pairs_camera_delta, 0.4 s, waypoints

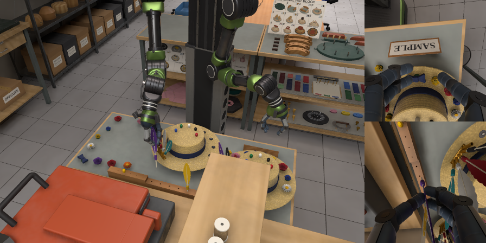R -118 85 1267, 11 87 48, 47 -48 75, 0, tips 0 -7 145, 12 6 146, -12 7 146. L 418 41 1407, 1 78 62, 88 29 -38, 40, tips 0 29 146, 12 -28 146, -12 -28 146. Base. Camera 1086, -1 -78 -62

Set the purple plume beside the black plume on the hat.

R: position x=-59 y=-78 z=+96 rotation rx=-10.2 ry=+29.0 rz=-1.3 grip=+1 thumb thumb_x=+0 thumb_y=+10 thumb_z=-5 index index_x=+0 index_y=-9 index_z=-4 middle middle_x=+0 middle_y=-7 middle_z=-3 | L: position x=+0 y=+0 z=+0 grip=-1 thumb thumb_x=+0 thumb_y=+0 thumb_z=+0 index index_x=+0 index_y=+0 index_z=+0 middle middle_x=+0 middle_y=+0 middle_z=+0 | base forward=+0 left=+0 turn_left=+0.0
